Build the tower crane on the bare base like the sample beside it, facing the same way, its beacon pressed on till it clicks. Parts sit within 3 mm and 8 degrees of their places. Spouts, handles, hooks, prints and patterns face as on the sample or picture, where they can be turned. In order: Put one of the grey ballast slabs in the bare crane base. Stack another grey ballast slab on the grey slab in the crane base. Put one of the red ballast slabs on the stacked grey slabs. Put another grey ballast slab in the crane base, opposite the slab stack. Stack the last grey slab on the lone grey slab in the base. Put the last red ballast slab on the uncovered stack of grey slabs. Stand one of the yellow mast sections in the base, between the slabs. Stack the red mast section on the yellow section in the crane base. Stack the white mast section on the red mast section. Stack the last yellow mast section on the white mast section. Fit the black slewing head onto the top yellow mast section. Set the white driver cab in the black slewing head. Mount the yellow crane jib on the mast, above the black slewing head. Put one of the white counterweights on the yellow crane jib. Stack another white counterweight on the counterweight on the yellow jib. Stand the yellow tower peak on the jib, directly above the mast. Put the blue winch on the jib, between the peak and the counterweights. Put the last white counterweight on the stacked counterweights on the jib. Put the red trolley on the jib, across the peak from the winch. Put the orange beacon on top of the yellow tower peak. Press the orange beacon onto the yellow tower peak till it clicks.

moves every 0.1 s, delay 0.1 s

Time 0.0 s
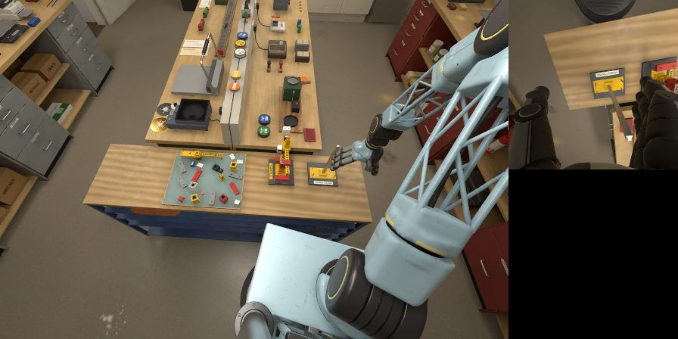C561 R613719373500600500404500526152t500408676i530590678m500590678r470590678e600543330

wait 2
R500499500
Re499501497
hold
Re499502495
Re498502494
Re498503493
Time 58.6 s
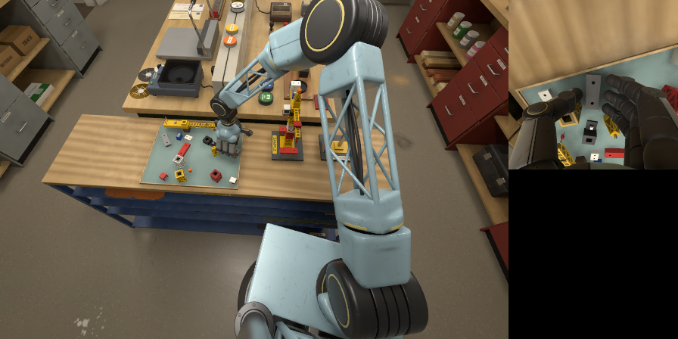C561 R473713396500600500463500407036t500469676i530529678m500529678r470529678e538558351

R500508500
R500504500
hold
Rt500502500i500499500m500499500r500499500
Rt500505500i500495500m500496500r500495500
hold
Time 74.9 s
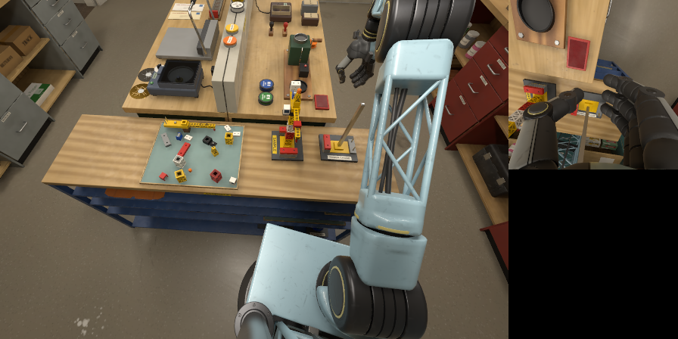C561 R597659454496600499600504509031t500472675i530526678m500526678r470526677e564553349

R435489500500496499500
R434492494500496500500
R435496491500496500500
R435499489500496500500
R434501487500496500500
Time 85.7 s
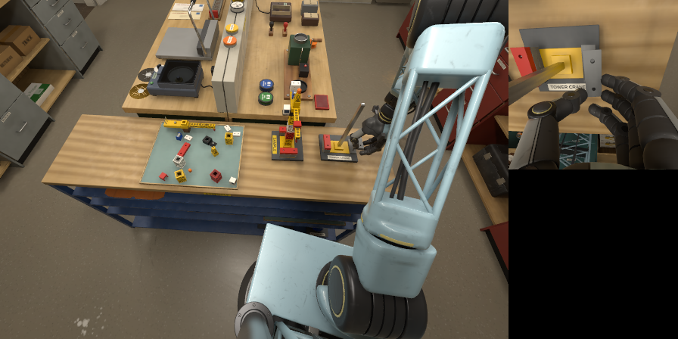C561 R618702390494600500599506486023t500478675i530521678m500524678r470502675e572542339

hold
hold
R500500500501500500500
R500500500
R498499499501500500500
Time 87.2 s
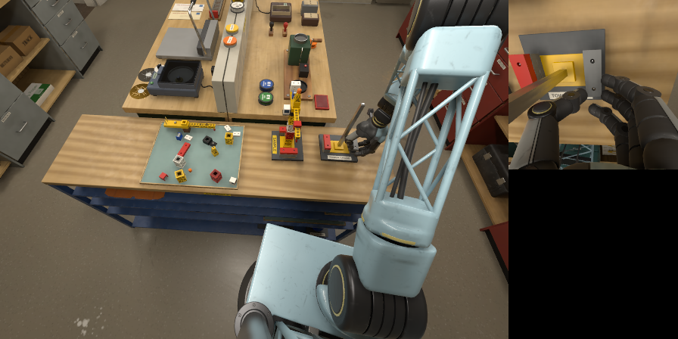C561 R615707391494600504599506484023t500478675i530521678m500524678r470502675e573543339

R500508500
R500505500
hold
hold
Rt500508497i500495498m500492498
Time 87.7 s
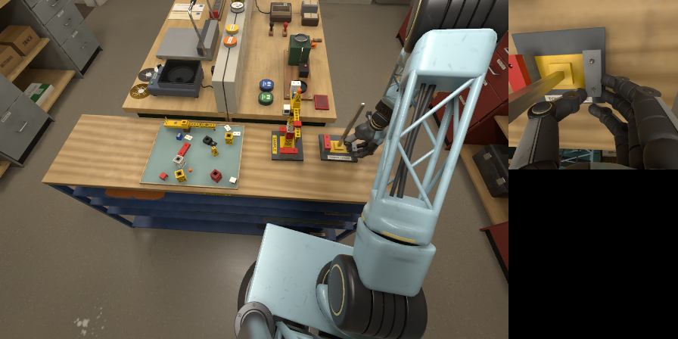C561 R615709391494600504599506484023t500477675i530521677m500523677r470502675e574544341

Rt500502500i500499500m500498500
Rt500499500i500501500m500501500
Rr500501500
Rt500500499i500501500m500501500r500502500
Rt500499499i500501500m500501500
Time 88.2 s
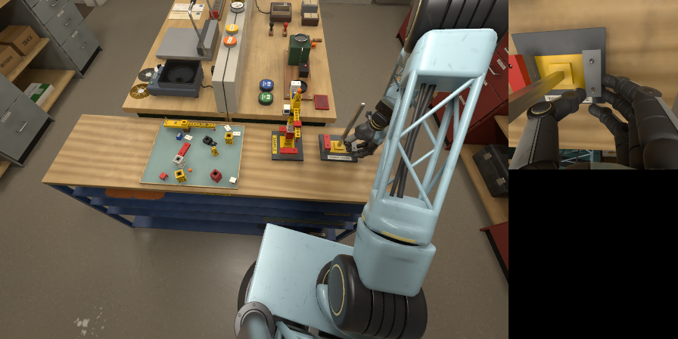C561 R615710391494600504599506484026t500475675i530522677m500525677r470502675e574544340

Rt500497500i500504500m500504500r500505500
Rt500492500i500507500m500509500r500512502
Rt500492501r500517503
Rt500495501m500504501r500519503
Rt500499501m500500501r500515502
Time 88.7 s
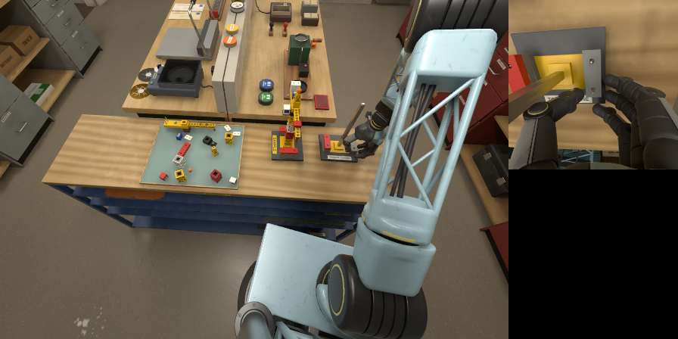C561 R615710391494600504599506484041t500469675i530528677m500532677r470516677e574544340

Rm500498501r500510501
R500498500t500501500m500497500
R500492499i500500501m500497500
R501482499
R502467498
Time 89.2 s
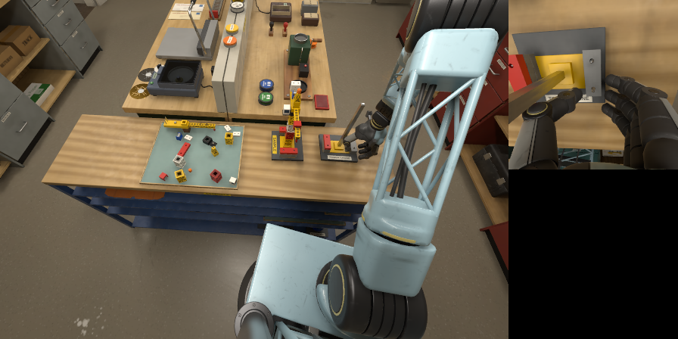C561 R615708390494600504599506484039t500468676i530529678m500530678r470528678e574543339

R501454497
R501445496500499500500
R499441495500497500500
R497439493499494500500
R494439491499492500500e483472464
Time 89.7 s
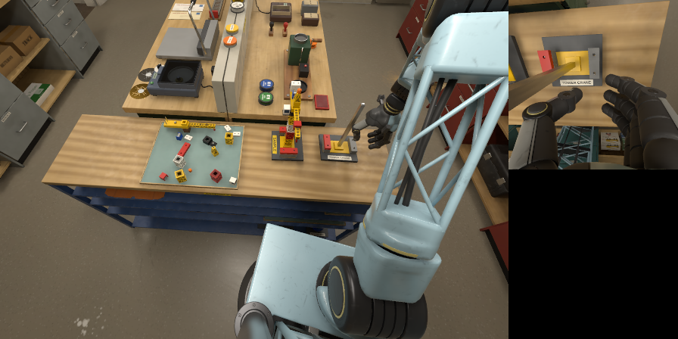C561 R616680389494600505599506487037t500469676i530529678m500529678r470529678e566526321

R490440489499489500500
R485443487499486500500
R478448484499483500500
R470456482499481499500
R462466480499479499500
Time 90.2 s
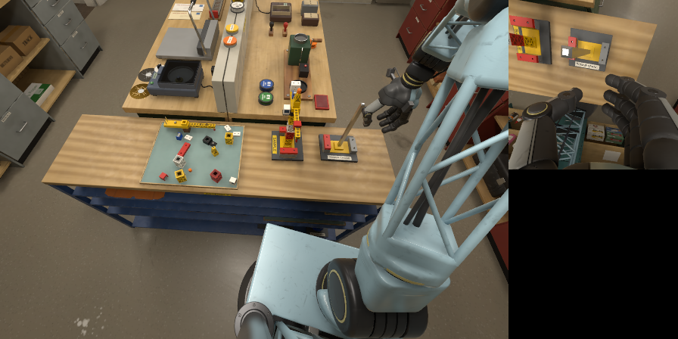C561 R607649382494600503599505512037t500469676i530529678m500529678r470529678e559511297

R455477479499478500500
R448489481499476500500
R442497484499475500500
R439501488499475500500
R439502492499476500500
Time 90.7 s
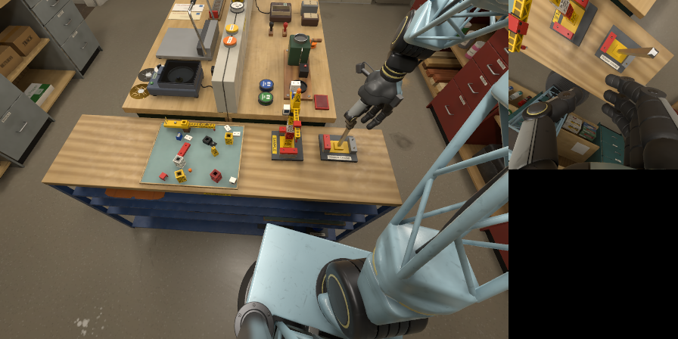C561 R583640372495600501587504549037t500469676i530529678m500529678r470529678e556505281

R439501499500476500500
R438500505500476500500
R439499509500476500500
R440500512500475500500
R440502514500475500500
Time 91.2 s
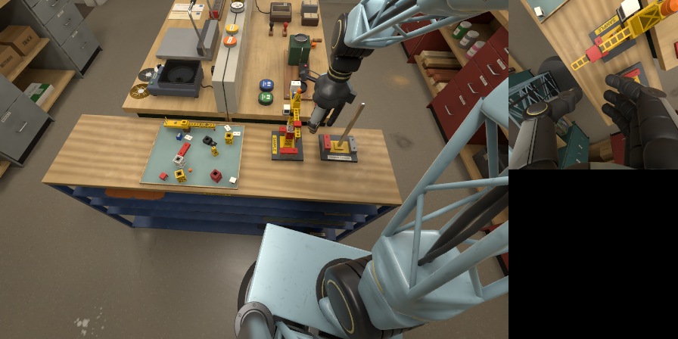C561 R546641373497600499551502586037t500469676i530529678m500529678r470529678e549505280

R440505516500476500500
R441508515501476500500
R442511514501476501500
R442514513501476501500e477511523
R442518512501476500500
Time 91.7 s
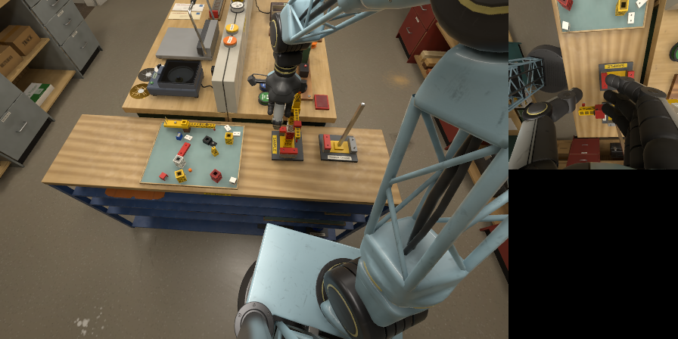C561 R516644380499600498511502599037t500469676i530529678m500529678r470529678e541509289

R442521510501476500500
R445523509501476501500
R446525508501476501500
R446527507501476501500
R446529505501476501500
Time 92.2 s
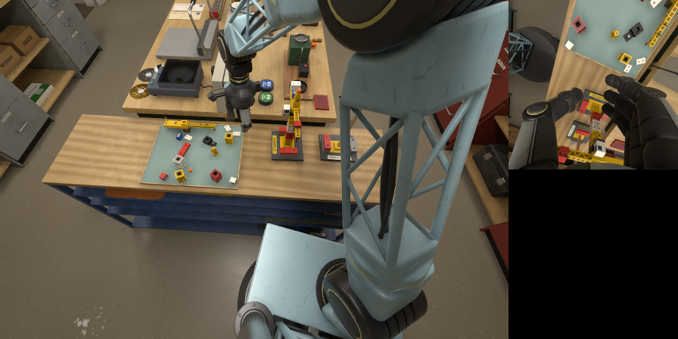C561 R482657386500600499461501592037t500469676i530529678m500529678r470529678e524520306

R447530504501476500500
R448531504501476500500
R448532504501476501500
R449533504501477501500
R449534503501479501500
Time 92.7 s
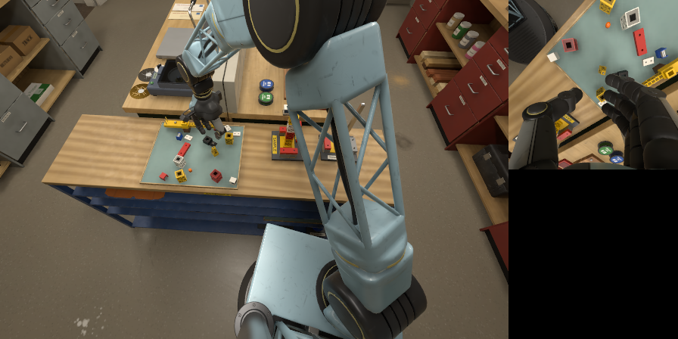C561 R452675388501600499424501565037t500469676i530529678m500529678r470529678e509536320

R449535502501482501500
R451536502501484501500
R452536502501487501500
R454537502501491501500
R459536501501494501500
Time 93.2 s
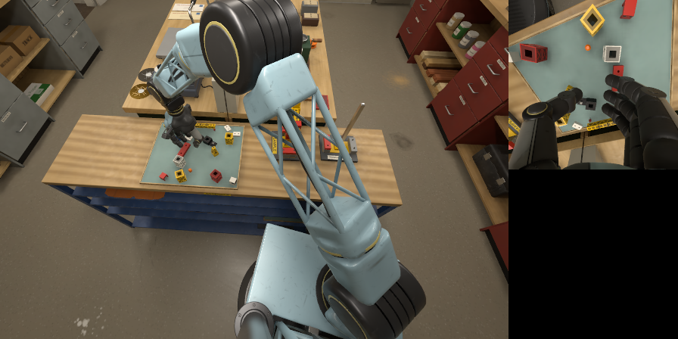C561 R427692389501600500408501540037t500469676i530529678m500529678r470529678e495552328

R468532500501497501500
R481523501501499501500
R491514501
R498506501501500501500
hold
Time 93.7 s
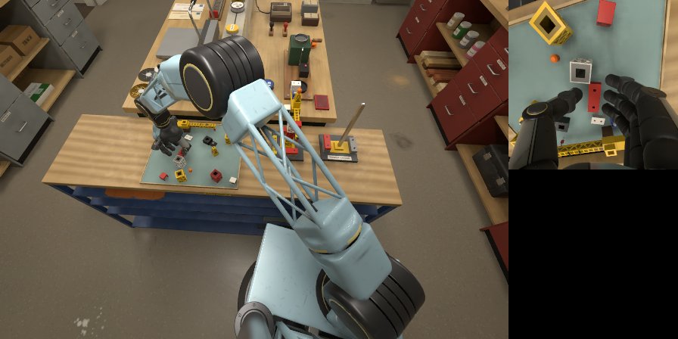C561 R412708389500600500406500534037t500469676i530529678m500529678r470529678e484568332

hold
hold
R499505502500501500500
R498510502499501500500
R498515501
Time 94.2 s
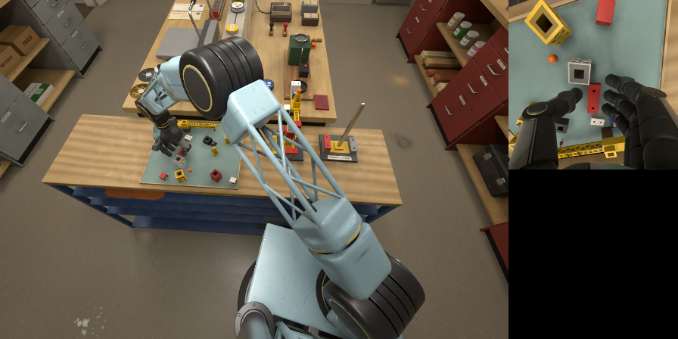C561 R412709390500600500406500535037t500469676i530529678m500529678r470529678e483570333

R499516501
R500513500
R500509500t500502500i500497500m500498500r500498500
Rt500505500i500494500m500495500r500495500
R501502499m500495500
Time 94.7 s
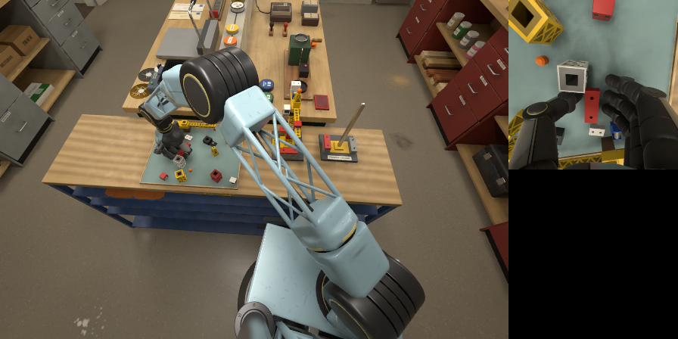C561 R411715390500600500406500535037t500469676i530528678m500529678r470528678e482574334

Rt500505500i500494500m500495500r500495500
Rt500505500i500494500m500495500r500495500
Rt500505500i500494500m500495500r500495500
R501502500t500502500i500494500m500498500r500495500
Rt500500499i500494500m500500499r500500499
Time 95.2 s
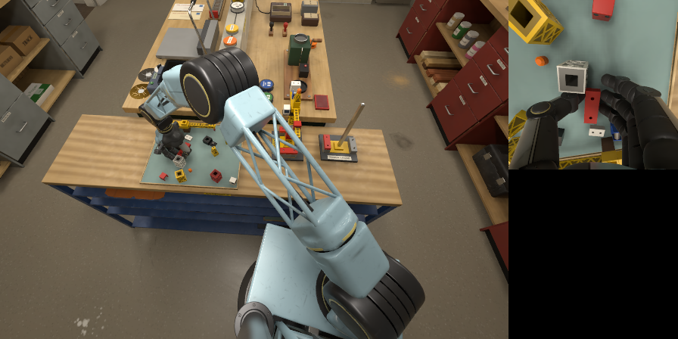C561 R411715390500600500406500535025t500474676i530520678m500523679r470521678e482574334

Ri500494500r500501500
Ri500494500
Ri500494500
Rt500499500i500494500
Ri500494500m500500501
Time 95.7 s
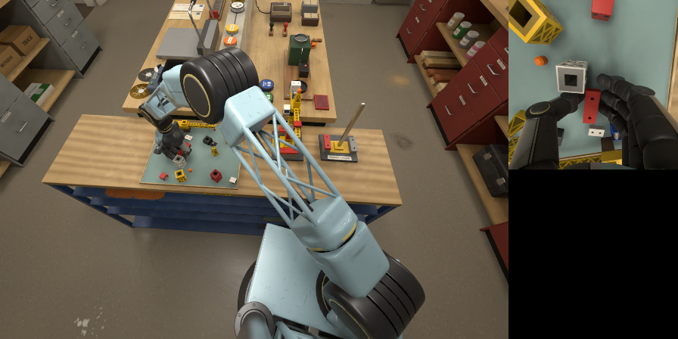C561 R411715390499600500406500535027t500473675i530513678m500523678r470522678e482574334

Ri500499500r500499500
Rt500506498i500498498m500497499r500496499
Rt500513496i500495497m500494498r500493498
R502500499t500517495i500493497m500491497r500491497
R502491499
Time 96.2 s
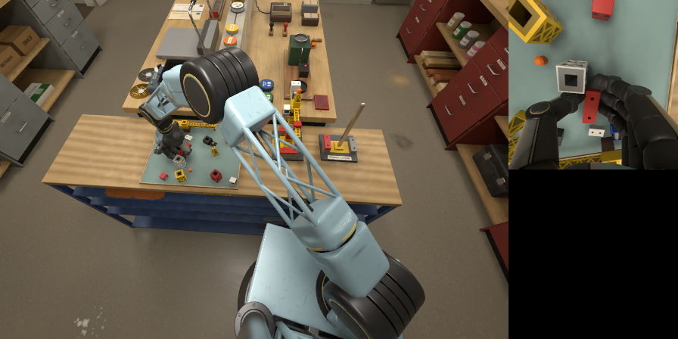C561 R411716390499600500406499535024t500476675i530507676m500523678r470520678e482574334

R502479500500501500500t500513496m500490497r500491497
R504460503500502500500i500498499m500489497r500490497
R509445505500503500500m500488497
R517438510500506500500
R526438515499510500500e522464488
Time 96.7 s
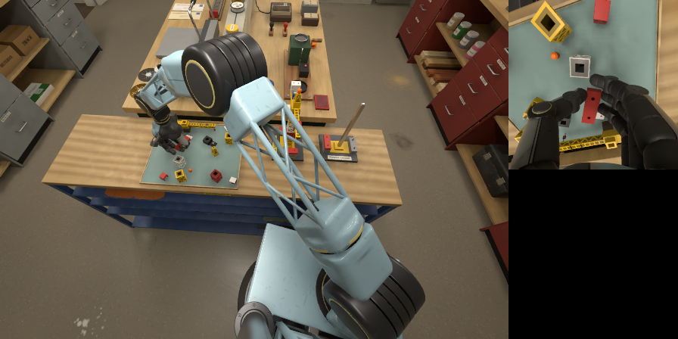C561 R414697392499600500408499539023t500477675i530502675m500523678r470520678e490559330

R535442521499513499500e524468490
R542448525499516499500
R549455529499520499500
R553462531499523499500
R555468532500524499500
